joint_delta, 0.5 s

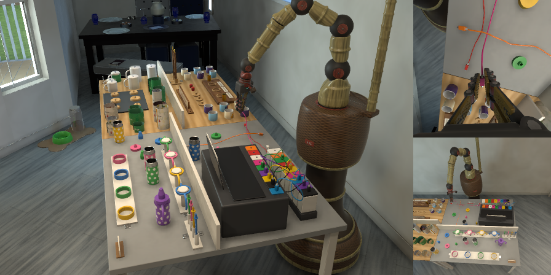R joints 49 2 49 96 -17 26 60, 334 -407 149, -2 -18 -98, 100 -7 0, 11. Torso joints 288. Base. Camera 1839 1162 1102, -55 -69 -47, -78 63 -1

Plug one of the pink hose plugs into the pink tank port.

R495487488515521509450489 B500500500
